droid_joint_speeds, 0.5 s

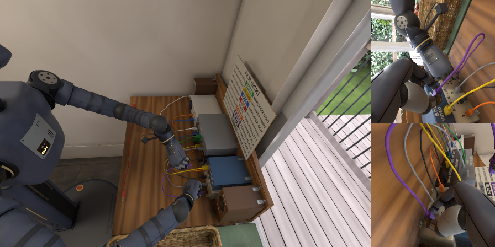R joints 62 35 -75 69 102 -30 -91, 701 -130 42, 64 6 -76, -1 100 7, 1, tips 15 35 125, 16 58 126, 7 45 62, -10 43 56, -22 42 51. L joints 52 10 -45 87 45 -65 -54, 640 -50 162, 65 -1 -76, 2 100 0, 2, tips 15 -35 124, 17 -57 126, 7 -45 63, -10 -43 56, -22 -42 50. Torso joints 679. Base. Camera 531 -439 870, 14 66 -74, 99 -12 9

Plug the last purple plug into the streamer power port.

[0.00, -0.05, 0.04, -0.10, 0.03, -0.03, -0.07, 1.00, 0.000, 0.000, 0.000, 0.000, 0.000, 0.000, 0.000, 0.000, 0.000, 0.000, 0.000, 0.000, 0.000, 0.000, 0.000, 0.00, 0.00, 0.00, 0.00, 0.00, 0.00, 0.00, 1.00, 0.000, 0.000, 0.000, 0.000, 0.000, 0.000, 0.000, 0.000, 0.000, 0.000, 0.000, 0.000, 0.000, 0.000, 0.000, 0.000, 0.000, 0.000, 0.000]
